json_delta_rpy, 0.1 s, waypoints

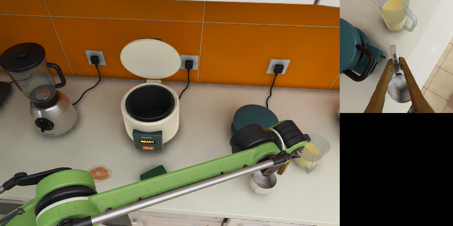R 1004 502 999, 21 19 -96, 66 -75 0, 13. Camera 685 28 1834, -7 63 -77, 99 10 -1

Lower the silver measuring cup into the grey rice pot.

{"arm": {"position": {"x": -43.6, "y": 9.0, "z": 46.2}, "rotation": {"roll": -0.2, "pitch": 0.6, "yaw": 1.1}, "grip": 0.00}}
